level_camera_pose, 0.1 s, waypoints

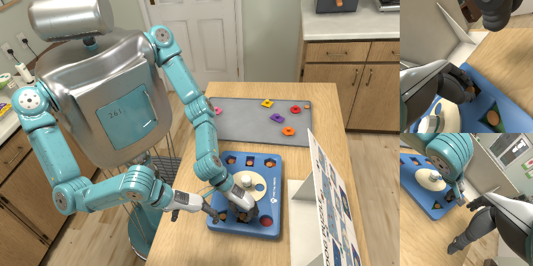R -118 721 416, 0 100 0, 100 0 -5, 96, tips 15 -12 123, 21 106 124, 4 106 125. L 25 839 479, 0 100 0, -92 0 39, 14, tips 14 -30 125, 24 -57 125, 6 -60 126. Base. Camera 883, -10 68 72, 99 14 0
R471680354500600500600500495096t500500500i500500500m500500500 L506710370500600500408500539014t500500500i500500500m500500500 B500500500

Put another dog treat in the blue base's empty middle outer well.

R470680354 L506710370500600500408500539000t501484495i499507497m500509496
